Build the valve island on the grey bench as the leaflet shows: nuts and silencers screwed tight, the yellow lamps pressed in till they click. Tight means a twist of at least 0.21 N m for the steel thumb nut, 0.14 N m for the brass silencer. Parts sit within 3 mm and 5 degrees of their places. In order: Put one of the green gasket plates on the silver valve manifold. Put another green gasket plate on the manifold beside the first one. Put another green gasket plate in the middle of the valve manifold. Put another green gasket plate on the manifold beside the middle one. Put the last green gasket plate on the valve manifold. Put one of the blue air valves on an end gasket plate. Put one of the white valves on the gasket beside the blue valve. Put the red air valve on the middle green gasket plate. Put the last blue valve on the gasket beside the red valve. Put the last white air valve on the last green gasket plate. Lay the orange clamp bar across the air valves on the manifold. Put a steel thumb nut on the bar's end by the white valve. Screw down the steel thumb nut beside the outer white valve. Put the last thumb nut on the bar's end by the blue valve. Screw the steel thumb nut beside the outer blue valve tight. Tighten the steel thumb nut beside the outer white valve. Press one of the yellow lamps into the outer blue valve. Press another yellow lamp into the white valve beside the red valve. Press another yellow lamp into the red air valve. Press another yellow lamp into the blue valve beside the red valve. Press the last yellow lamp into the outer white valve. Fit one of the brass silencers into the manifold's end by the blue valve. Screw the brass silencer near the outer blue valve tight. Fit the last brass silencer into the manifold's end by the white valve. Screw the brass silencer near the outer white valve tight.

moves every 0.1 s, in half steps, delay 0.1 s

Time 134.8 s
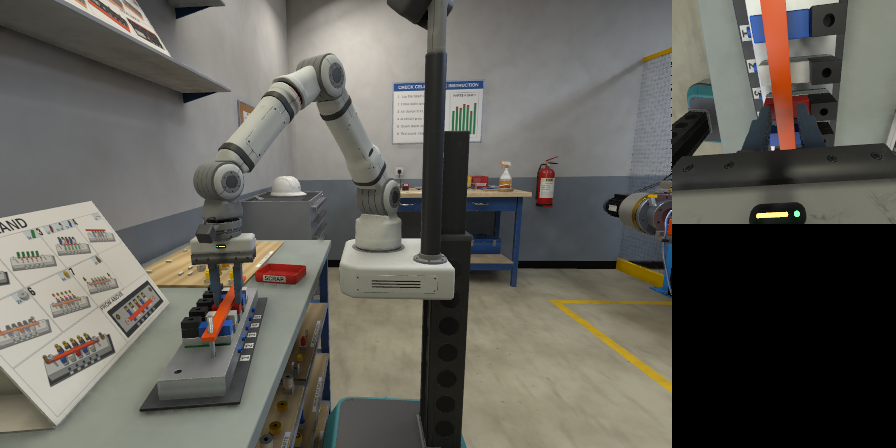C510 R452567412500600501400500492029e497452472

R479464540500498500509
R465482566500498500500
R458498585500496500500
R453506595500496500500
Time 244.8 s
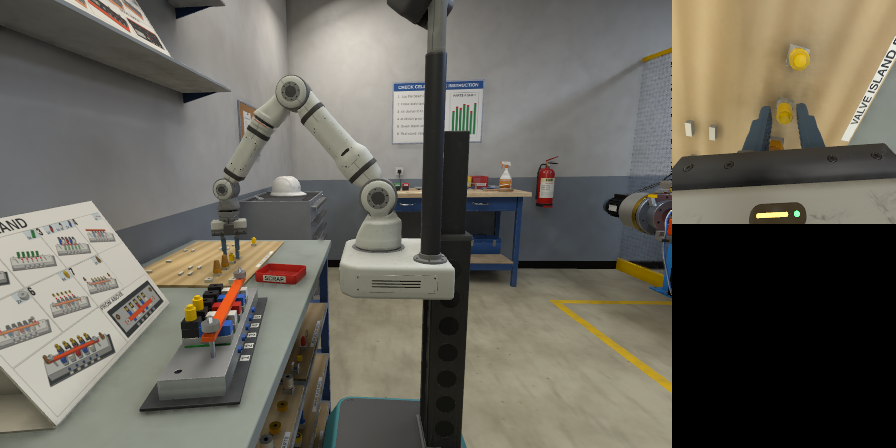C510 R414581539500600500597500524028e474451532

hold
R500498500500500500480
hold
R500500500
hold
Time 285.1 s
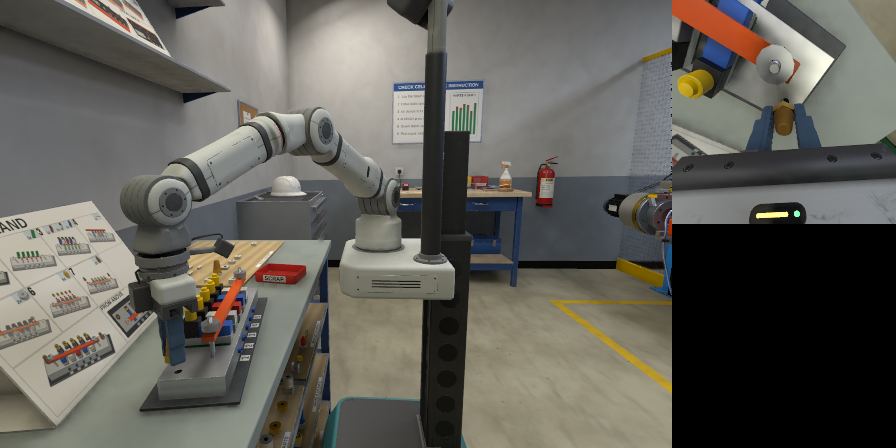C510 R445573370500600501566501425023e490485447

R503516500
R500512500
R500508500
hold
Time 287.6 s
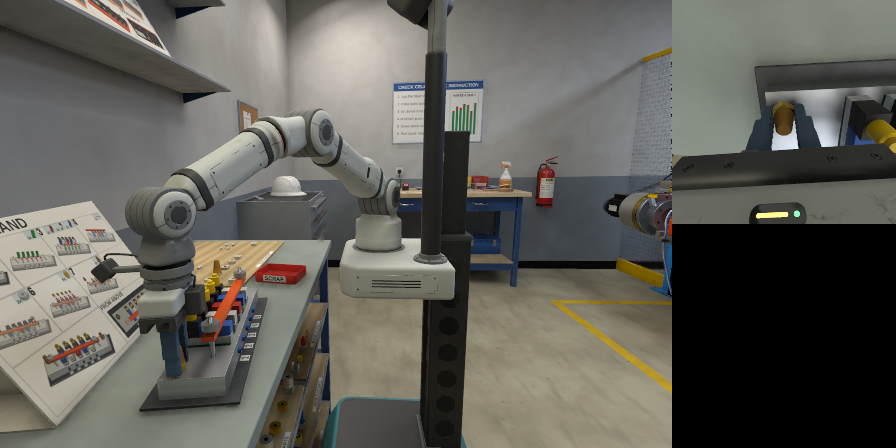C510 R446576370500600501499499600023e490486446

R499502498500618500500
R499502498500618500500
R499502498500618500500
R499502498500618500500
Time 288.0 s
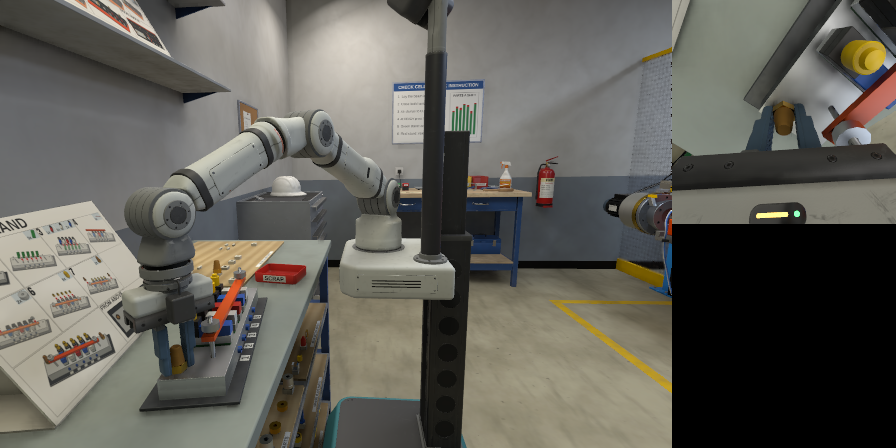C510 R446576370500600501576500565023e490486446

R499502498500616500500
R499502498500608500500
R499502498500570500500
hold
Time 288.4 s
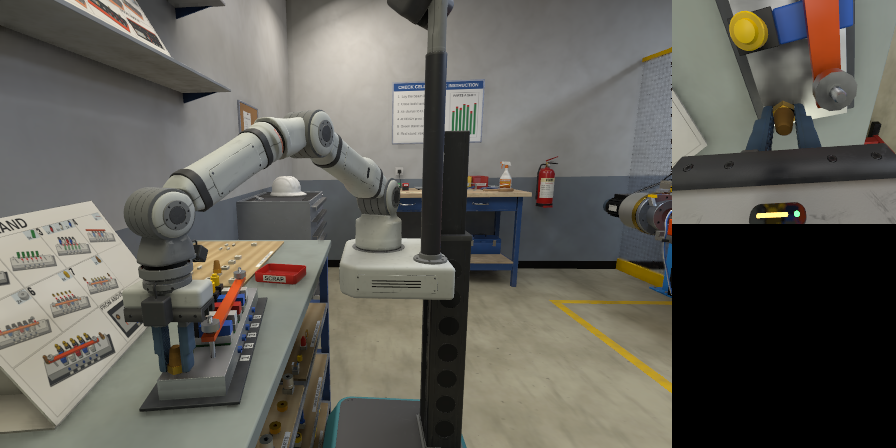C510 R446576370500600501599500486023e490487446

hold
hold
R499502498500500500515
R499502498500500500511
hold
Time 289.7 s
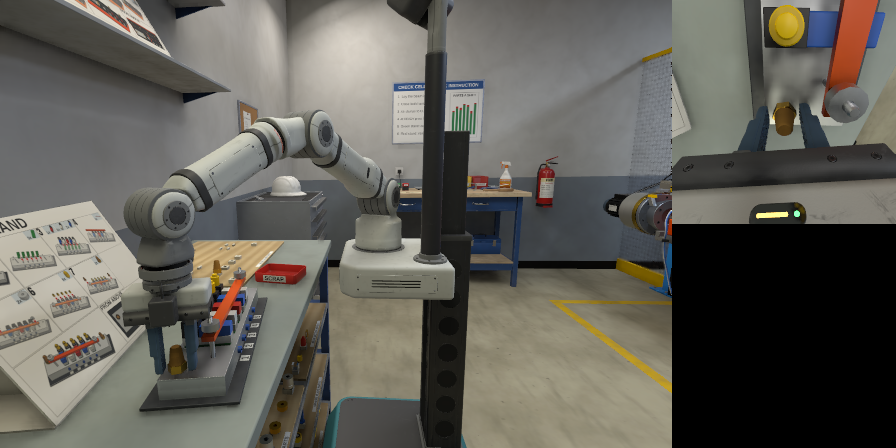C510 R445577370500600501595500531034e490487446

R501496502499382498500
R501498502499384498500
R498498501500384500500
R500500500500384500500
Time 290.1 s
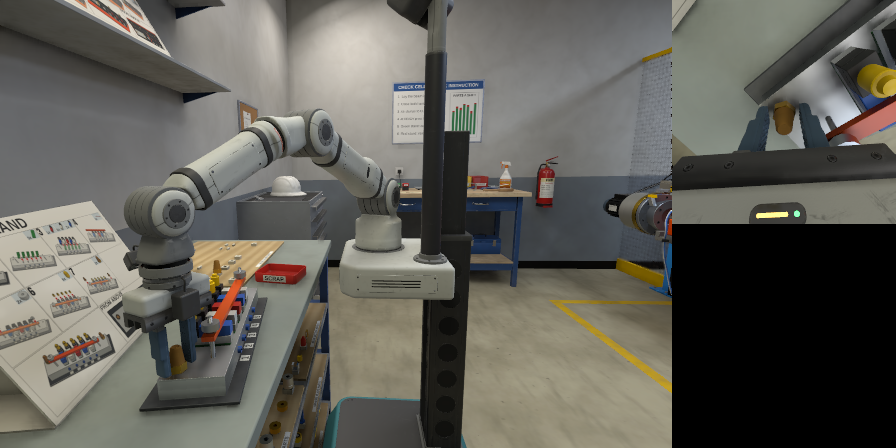C510 R445576370500600501538499593034e490486446

R500500500500384500500
R500500500500382500500
R500498500500382500500
R500500500500384500500
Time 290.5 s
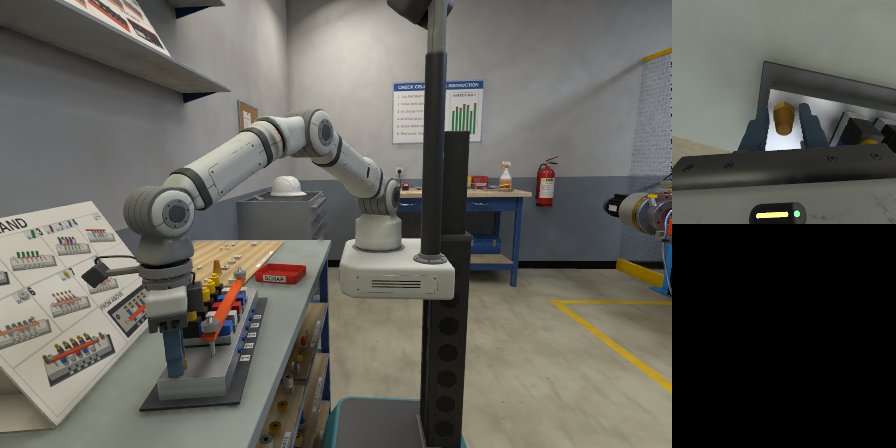C510 R445576370500600501463499593034e490486446

R500500500500384500500
R500500500500382500500
R500498500500382500500
R500500500500384500500
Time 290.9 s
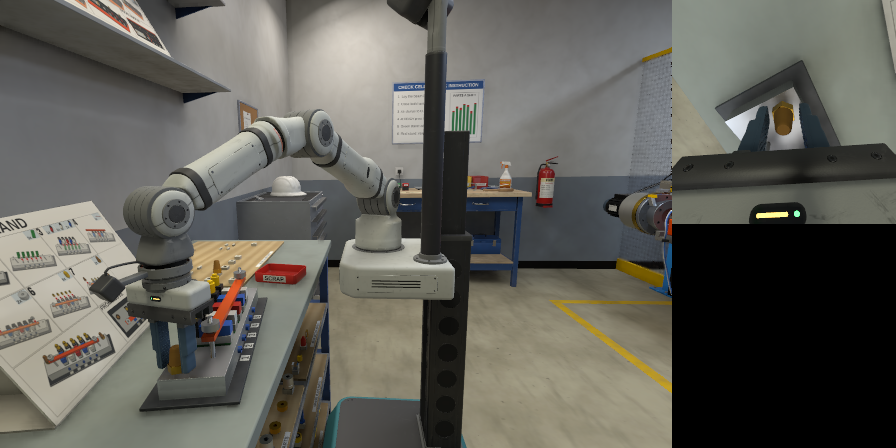C510 R445576370500600501402500521034e490486446

R500500500500384500500
R500500500500384500500
R500498500500382500500
R500500500500382500500
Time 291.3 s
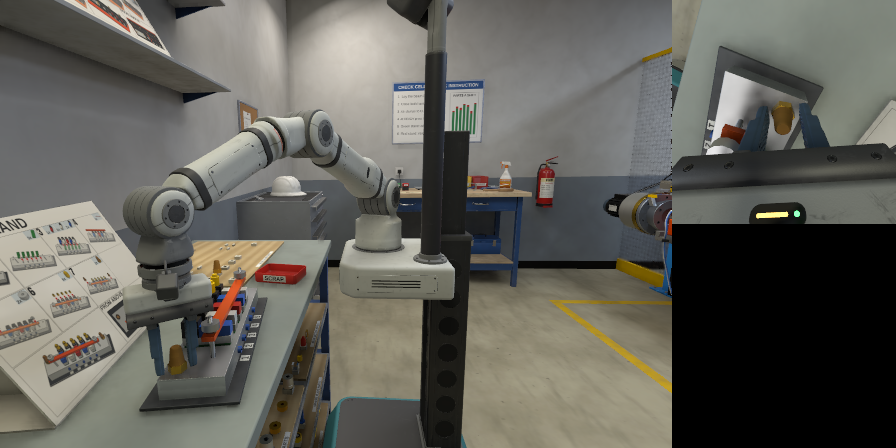C510 R445576370500600501421501439034e490486446

R500500500500384500500
R500500500499384498500
R501500502499384498500
R501500502498410501492
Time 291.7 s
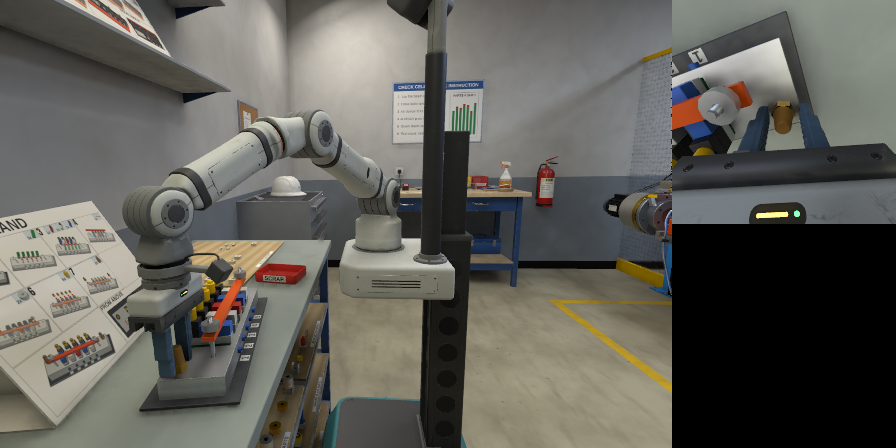C510 R445576370500600501496501400034e490486446

R500498500498454501500
R500498500
R500500500500500500492
R500500500
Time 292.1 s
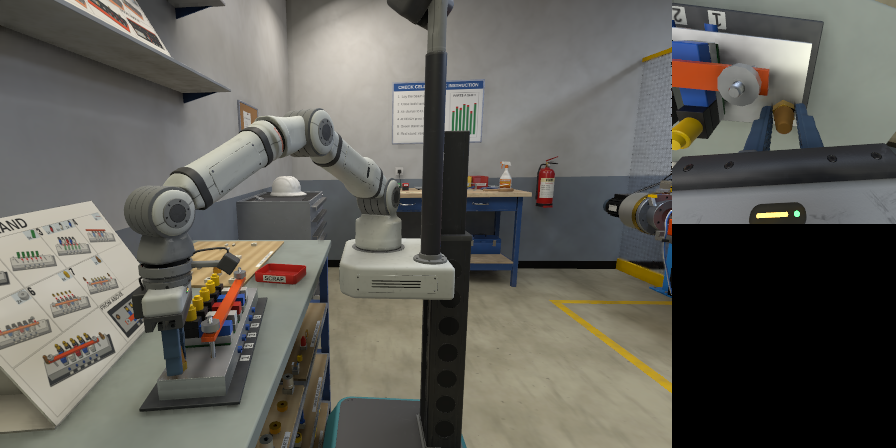C510 R445576370500600500527500404023e490486446

hold
R500500500500526500500
R500500500500572500492
R500500500500606500500
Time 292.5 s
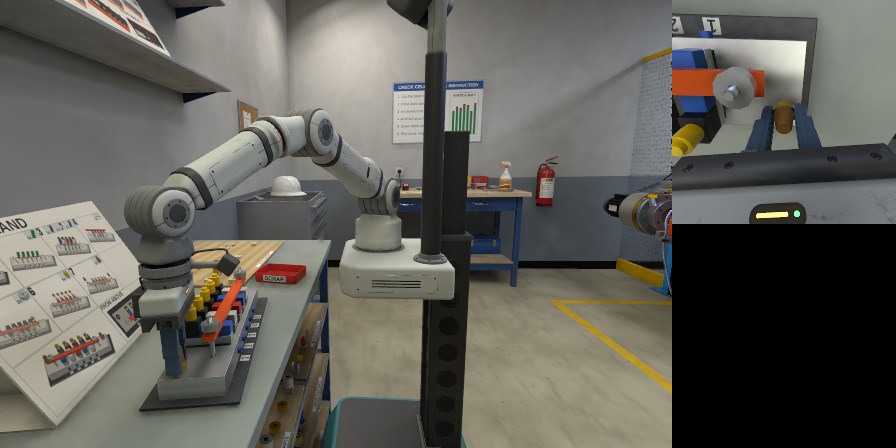C510 R445576370500600500513500401023e490486446

R500500500502616499500
R500500500502616499500
R500500500500616500500
R500500500500618500500
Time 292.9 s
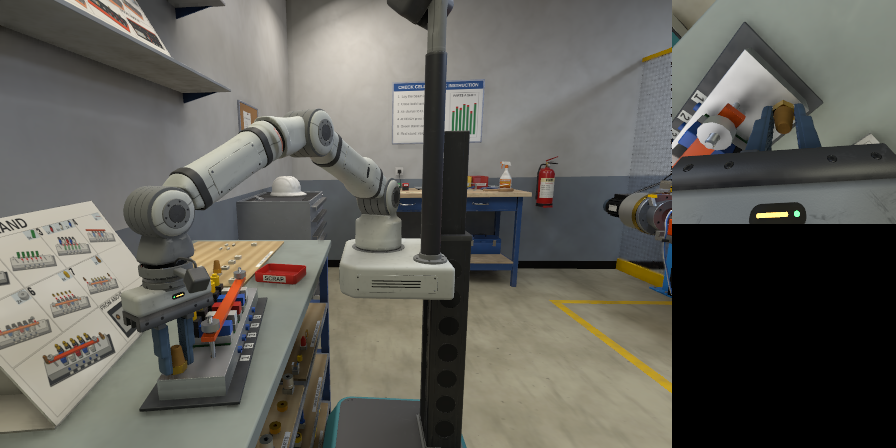C510 R445576370500600501442501419023e490486446

R500500500500618500500
R499500498500616500500
R499500498500616500500
R499500498500618500500
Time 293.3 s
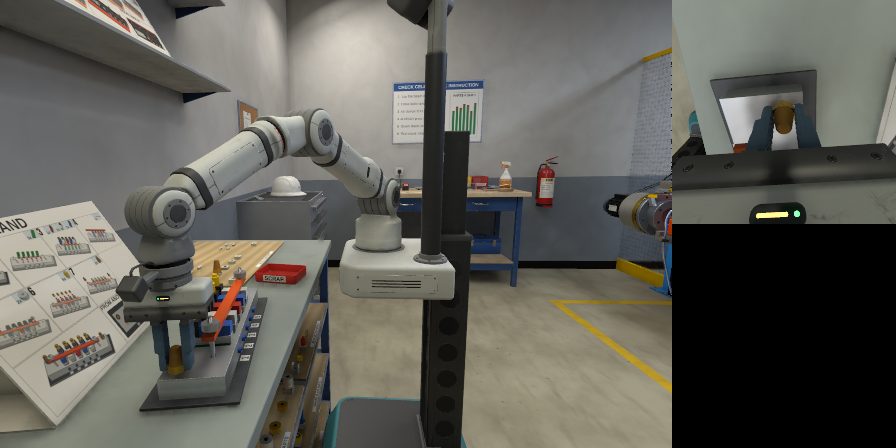C510 R446576370500600501400500503023e490486446

R499500498500618500500
R499500498500616500500
R499500498500616500500
R499500498500618500500
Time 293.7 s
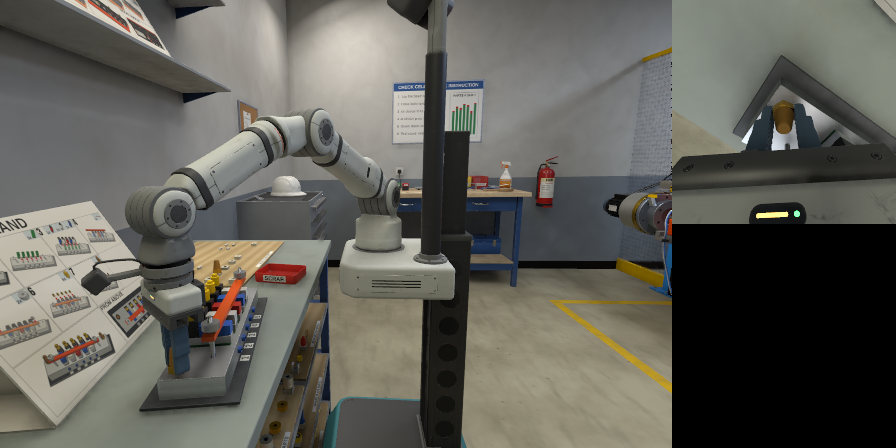C510 R446576370500600501438499579023e490486446

R497500500500618500500
R497500500500616500500
R497500500500616500500
R497500500500618500500
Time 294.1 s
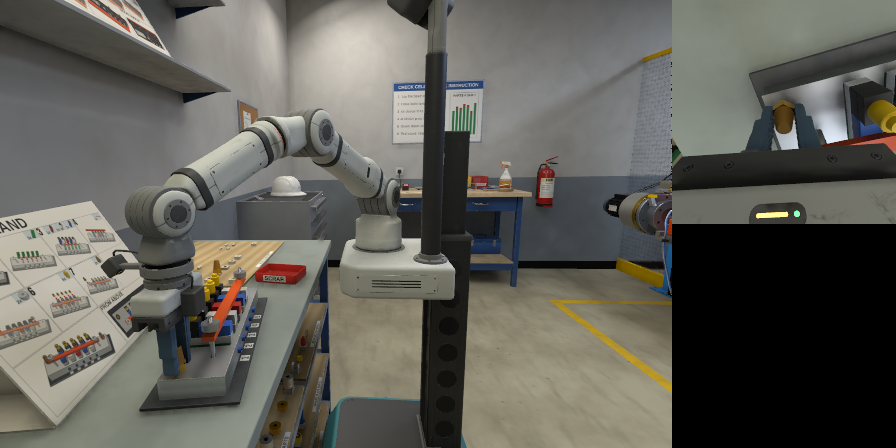C510 R446576370500600501520499598023e490486446

R497500500500618500500
R497500500500616500500
R498500501500616500500
R498500501500618500500
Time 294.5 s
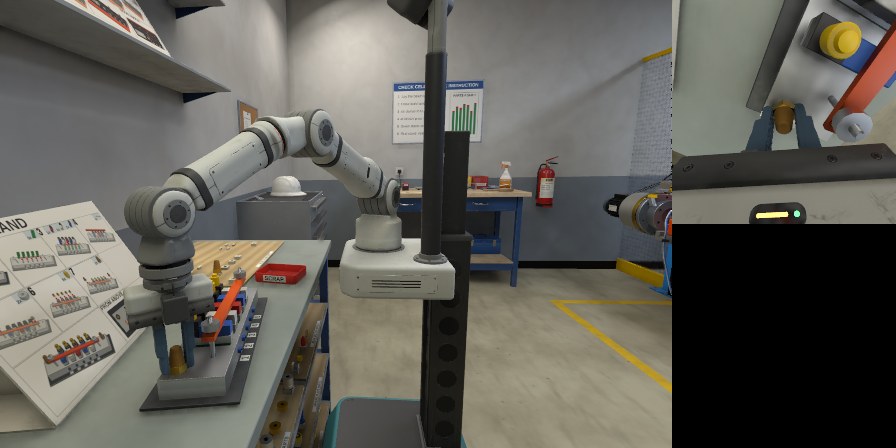C510 R446576370500600501588500547023e490486446

R498500501500618500500
R498500501500590500500
R498500501500544500500
hold
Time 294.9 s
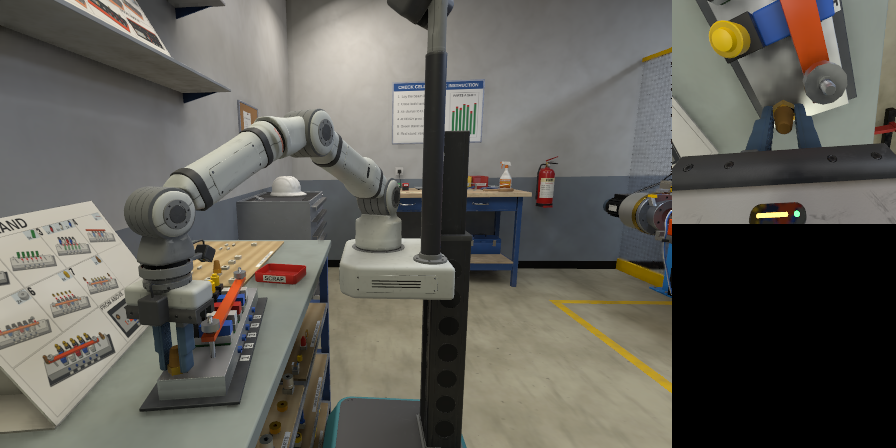C510 R445576370500600501597500477023e490486446

hold
R498500501500500500515
R498500501500500500510
hold
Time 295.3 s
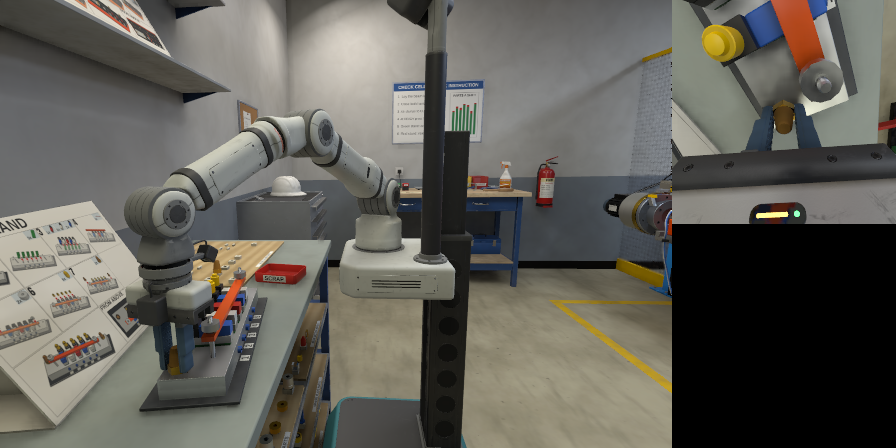C510 R445576370500600501597500475023e490486446

hold
R502500499500492500500
R502500499500450500500
R500500500500406500500
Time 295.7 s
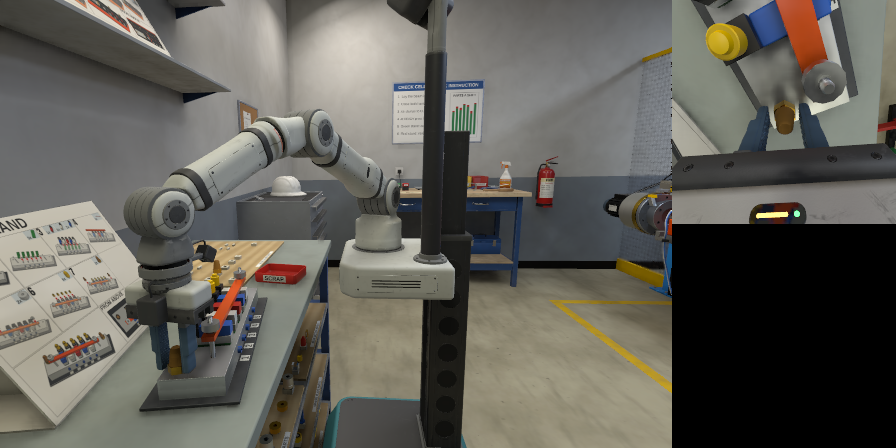C510 R445576370500600501598500481033e490486446

R501498502500388500500
R501498502500384500500
R500498500500382500500
R500500500500384500500
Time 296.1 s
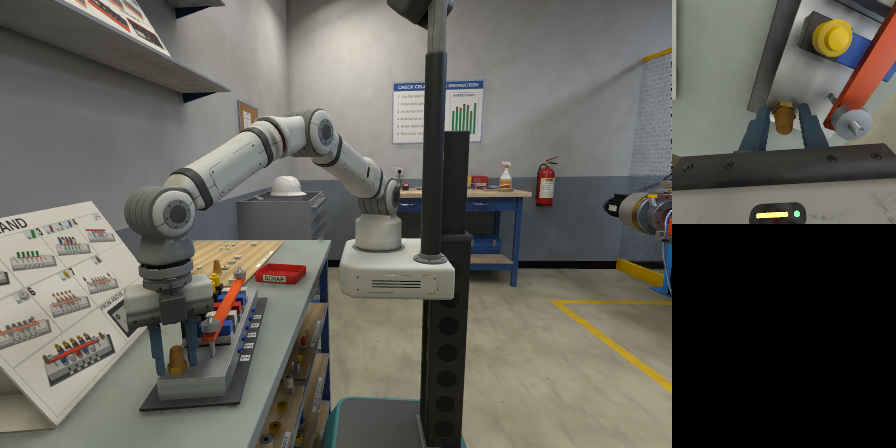C510 R445576370500600501580500560033e490486446

R500500500500384500500
R500500500500382500500
R500500500500382500500
R500500500500384500500
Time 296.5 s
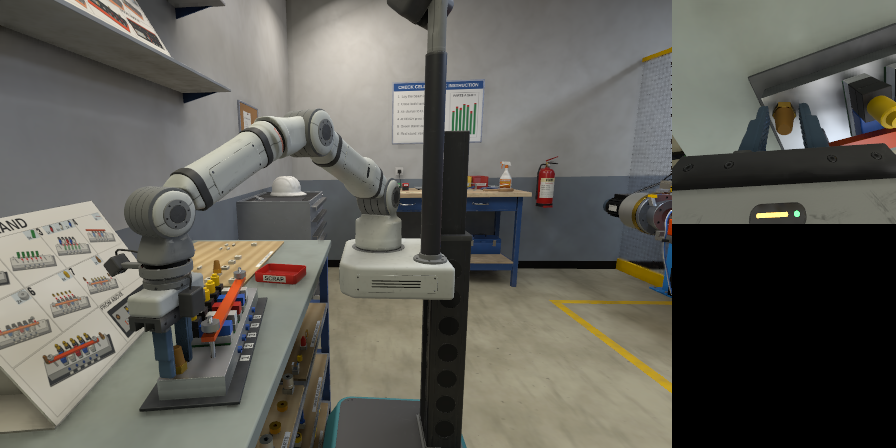C510 R445576370500600501505499600033e490486446

R500500500500384500500
R500498500500384500500
R500500500500384500500
R500500500500382500500
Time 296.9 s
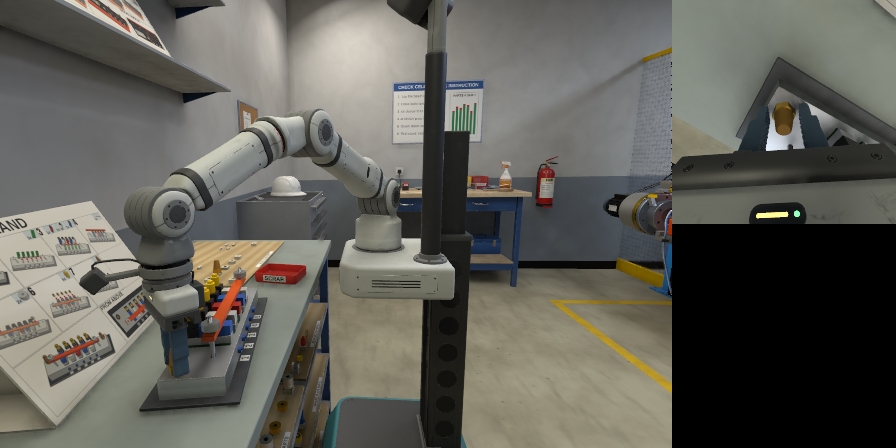C510 R445576370500600500427500569033e490486446

R500500500500382500500
R500498500500384500500
R501500502500384500500
R501500502500382500500
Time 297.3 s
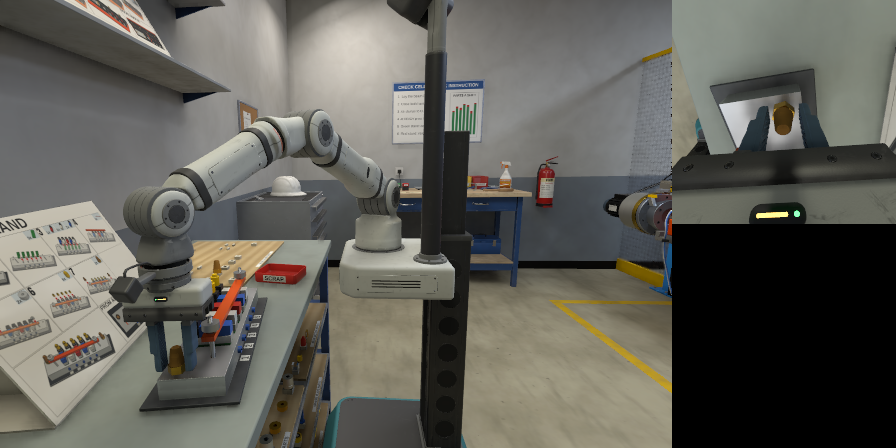C510 R445576370500600501401500488033e490486446

R500500500500382500500
R500498500500384500500
R500500500498384501500
R500500500498384501500
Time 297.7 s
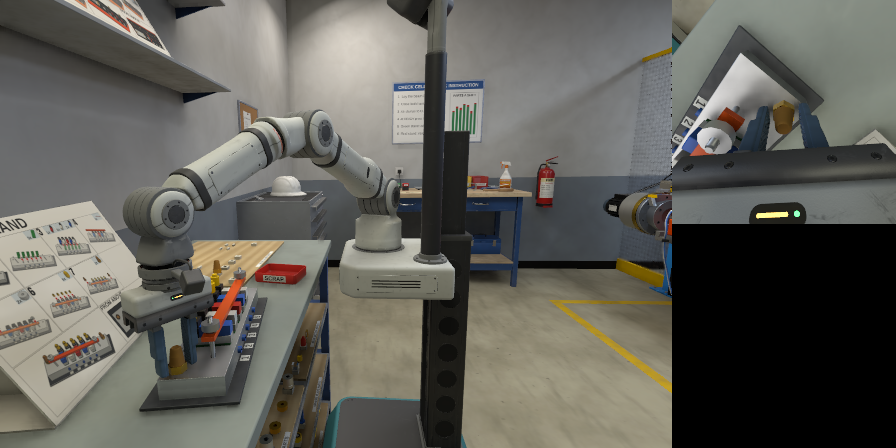C510 R445576370500600501445501416033e490486446

R500500500500384500500
R500500500500390500492
R500500500500430500500
R500498500
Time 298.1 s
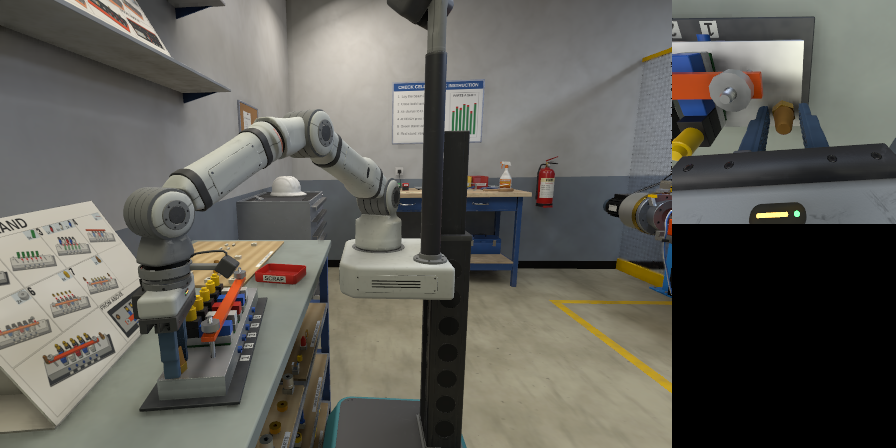C510 R445576370500600501523501403033e490486446

hold
R500500500500500500492
hold
hold
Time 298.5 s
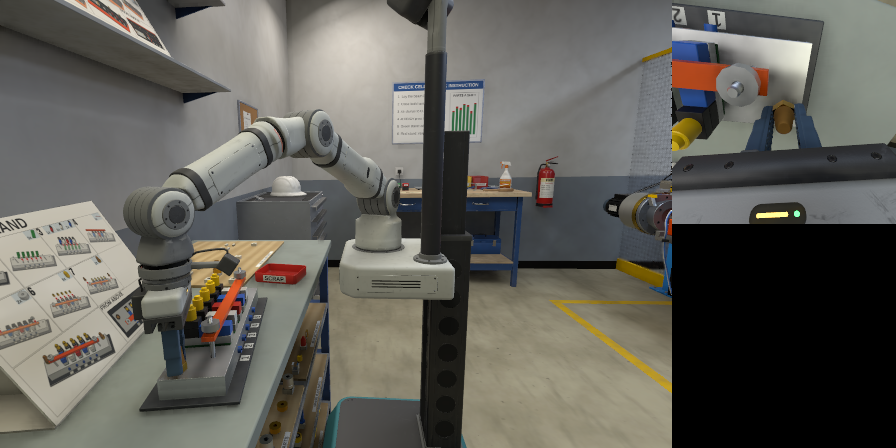C510 R445576370500600501527501404023e490486446

hold
R500500500500508500492
R500500500500550500500
R500500500500592500500
R500500500500612500500
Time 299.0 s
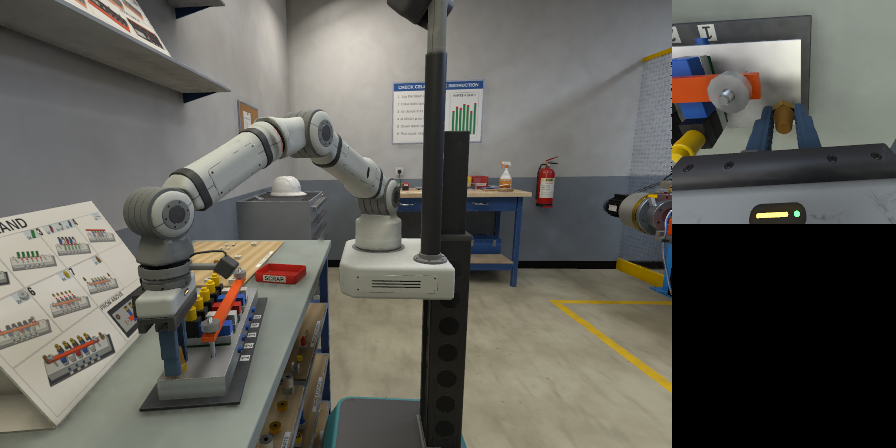C510 R445576370500600501512501401023e490486446

R500500500500616500500
R500500500500618500500
R500500500500618500500
R500500500500616500500
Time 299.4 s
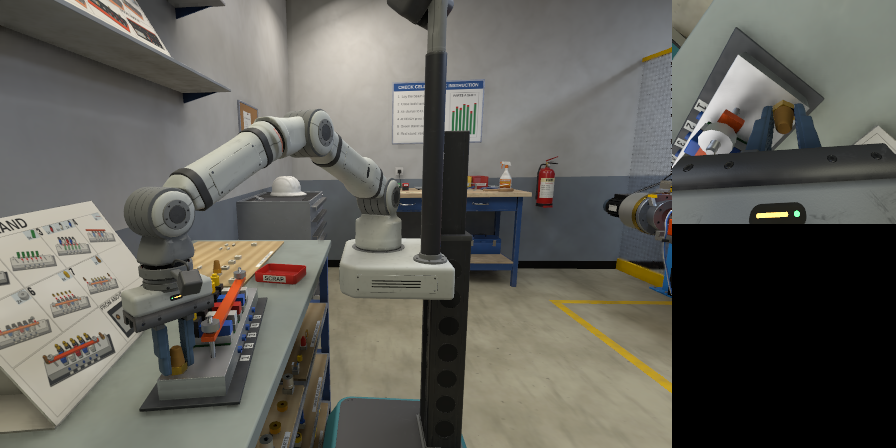C510 R445576370500600501425500433023e490486446

R499500498500616500500
R499500498500618500500
R499500498500618500500
R499500498500616500500
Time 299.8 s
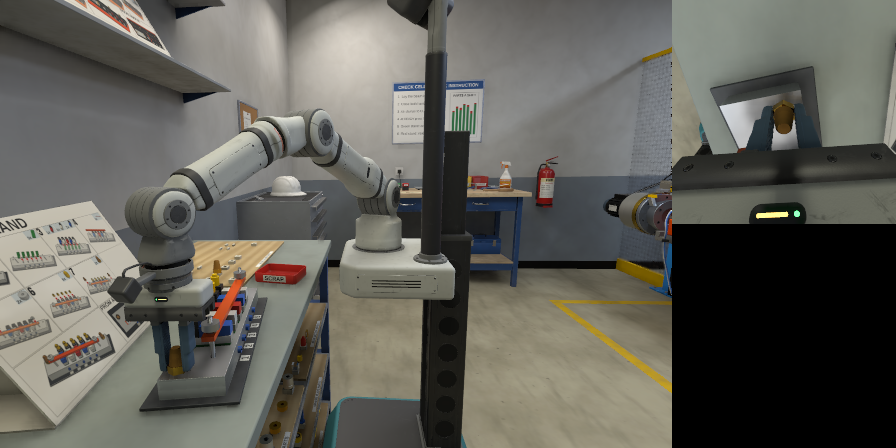C510 R446576370500600501401500514023e490486446

R499500498500616500500
R499500498500618500500
R499500498500618500500
R497500500500616500500
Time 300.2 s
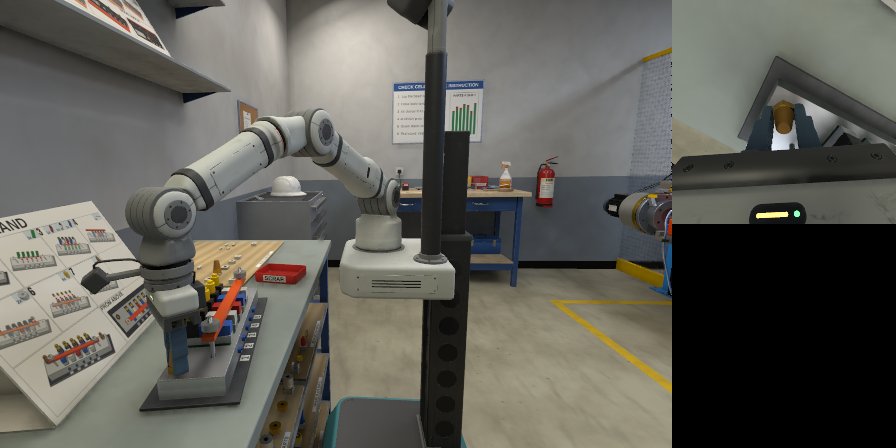C510 R446576370500600501448499585023e490486446

R497500500500616500500
R497500500500618500500
R497500500500618500500
R497500500500616500500
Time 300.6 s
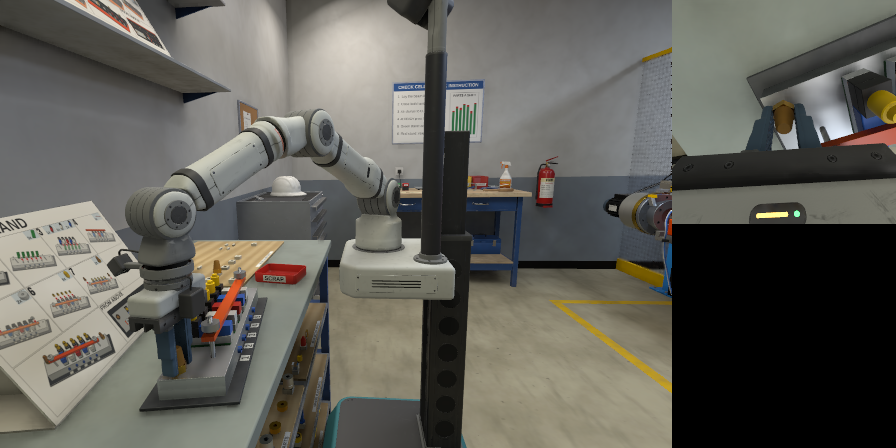C510 R446576370500600501531499595023e490486446

R497500500500616500500
R498500501500618500500
R498500501500618500500
R498500501500616500500
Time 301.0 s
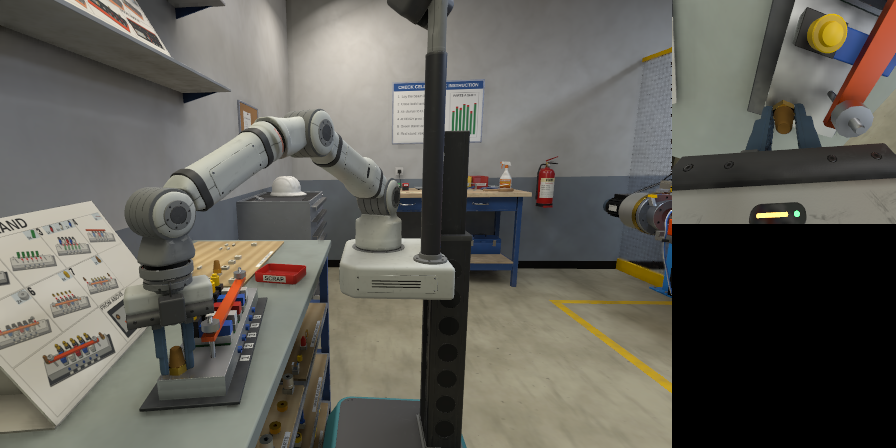C510 R446576370500600501593500537023e490486446

R498500501500608500500
R498500501500570500500
hold
hold
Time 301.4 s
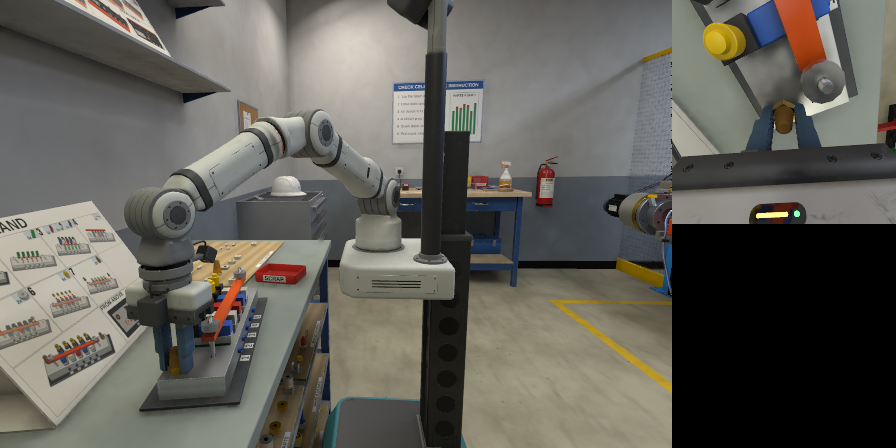C510 R445576370500600501597500475023e490486446

hold
R498500501500500500514
R498500501500500500510
hold
hold
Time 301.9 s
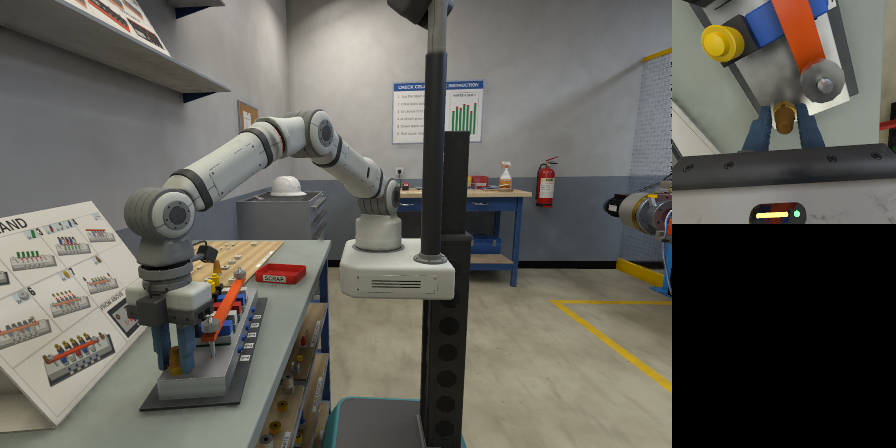C510 R445576370500600501597500474032e490486446

R502498499500474500500
R500498500500430500500
R501500502500398500500
R501500502500388500500
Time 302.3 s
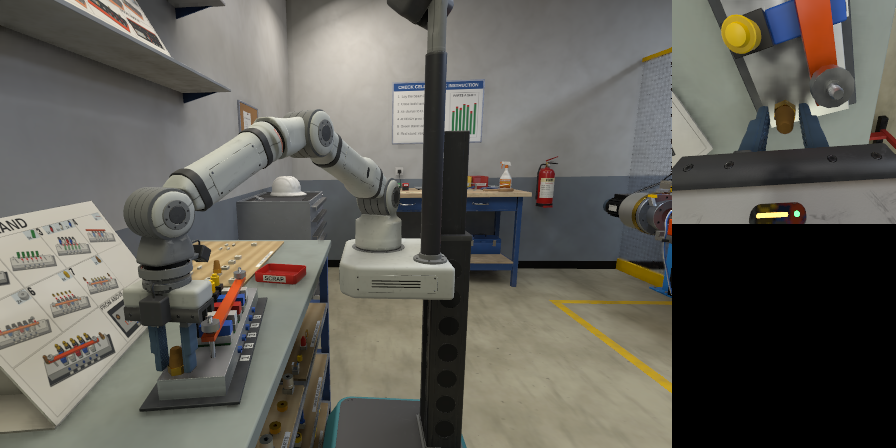C510 R445576370500600501600500498033e490486446

R500500500500388500500
R500500500500388500500
R500500500500388500500
R500498500500388500500
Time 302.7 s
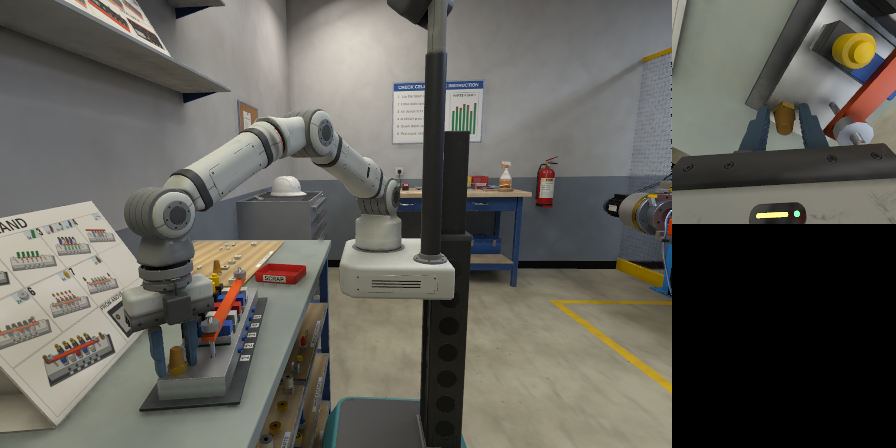C510 R445577370500600501569500573033e490486446

R500498500500388500500
R500500500500388500500
R500500500500388500500
R500500500500388500500
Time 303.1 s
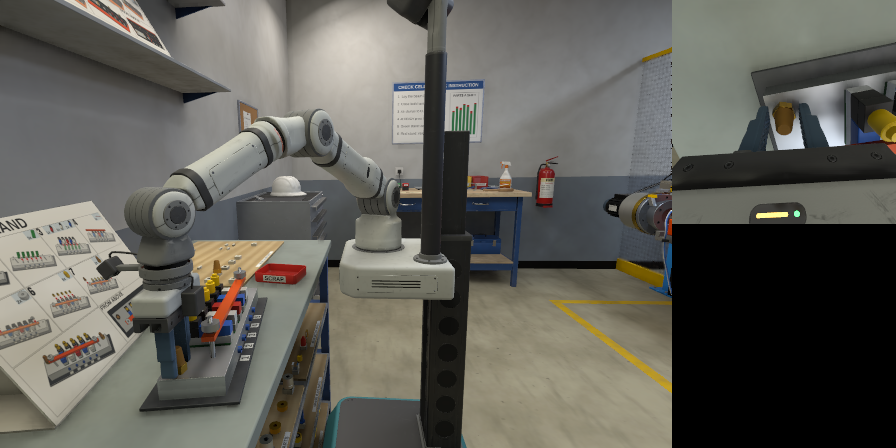C510 R445576370500600500492500600033e490486446

R500500500500388500500
R500500500500388500500
R500500500500388500500
R501500502500388500500
